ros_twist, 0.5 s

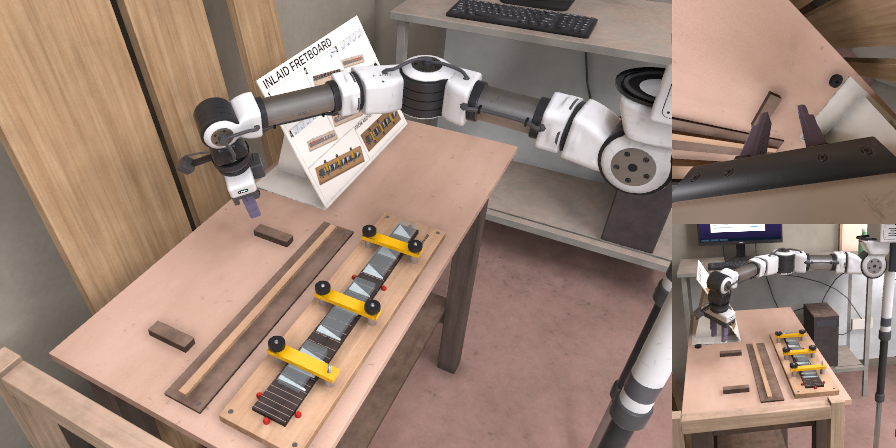R 849 231 83, 9 -32 -94, 76 -59 27, 39. Base. Camera 175 887 753, 46 -64 -62, -82 -57 -2

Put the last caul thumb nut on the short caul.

twist: {linear: {x: 0.162, y: -0.147, z: -0.055}, angular: {x: -0.38, y: 0.53, z: 1.43}}
gripper: {position: 0.039}
cmd_vel: {linear: {x: 0.000, y: 0.000}, angular: {z: 0.000}}
